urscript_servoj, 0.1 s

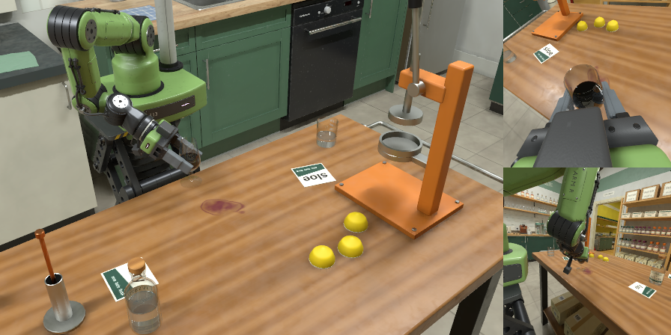R joints 48 63 -5 139 -65 -14 -108, 381 -48 966, 69 49 -53, 58 -81 0, 53. Torso joints 312. Camera 1333 -601 1663, -66 52 -55, 62 79 0
servoj([0.8419, 1.1008, -0.0817, 2.4306, -1.1352, -0.2371, -1.8860])
rq_move(111)
set_torso([0.312])

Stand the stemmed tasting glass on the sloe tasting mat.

servoj([0.8441, 1.1016, -0.0798, 2.4316, -1.1382, -0.2363, -1.8861])
rq_move(138)
